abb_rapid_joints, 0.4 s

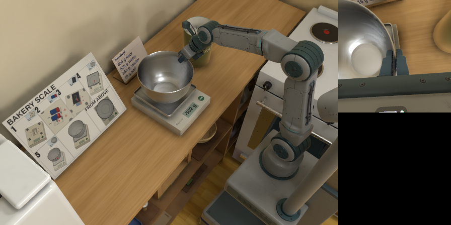R joints 6 8 7 103 7 40 -5, 599 20 185, 48 10 -87, 4 -100 -9, 6. Torso joints 410. Camera -37 769 1182, 40 -42 -82, -73 -69 0
MoveAbsJ [6.0,8.3,6.5,103.0,7.1,40.1,-5.3], vmax, fine, tool0;
g_MoveTo 5.9;
Set_torso [410.5];

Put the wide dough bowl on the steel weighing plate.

MoveAbsJ [6.0,8.4,6.5,102.9,7.0,40.1,-5.2], vmax, fine, tool0;
g_MoveTo 35.7;
